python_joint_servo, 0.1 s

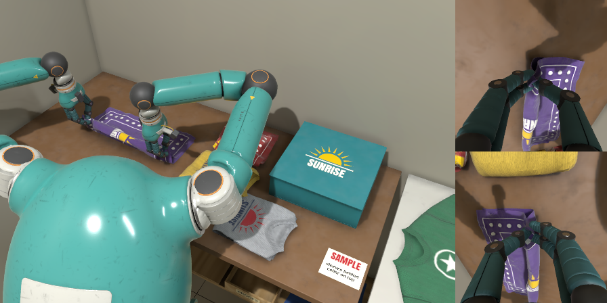R joints 133 46 -76 124 95 -92 -53, 391 -16 54, 20 -6 -98, -93 32 -21, 0, tips 0 -8 146, 12 5 147, -12 4 147. L joints 114 95 -71 119 -82 80 33, 496 280 53, 18 -7 -98, 92 -33 20, 0, tips 0 10 146, 12 -2 146, -12 -2 147. Torso joints 308. Base. Camera -488 -357 897, 73 12 -68, 16 -99 0
right.servo_j([2.314, 0.796, -1.331, 2.172, 1.658, -1.614, -0.929])
right.gripper.move(0.000)
right.move_thumb(0.000, -0.008, 0.146)
right.move_index(0.012, 0.005, 0.147)
right.move_middle(-0.012, 0.004, 0.147)
left.servo_j([1.992, 1.650, -1.242, 2.085, -1.435, 1.392, 0.581])
left.gripper.move(0.000)
left.move_thumb(0.000, 0.010, 0.146)
left.move_index(0.012, -0.002, 0.146)
left.move_middle(-0.012, -0.002, 0.147)
torso.move(0.308)
base.move(0.000, 0.000, 0.000)

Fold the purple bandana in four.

right.servo_j([2.311, 0.757, -1.349, 2.200, 1.638, -1.615, -0.858])
right.move_thumb(0.000, 0.007, 0.139)
right.move_index(0.012, -0.006, 0.141)
right.move_middle(-0.012, -0.008, 0.142)
left.servo_j([1.958, 1.698, -1.247, 2.149, -1.456, 1.345, 0.594])
left.move_thumb(0.000, -0.005, 0.139)
left.move_index(0.012, 0.008, 0.142)
left.move_middle(-0.012, 0.009, 0.141)
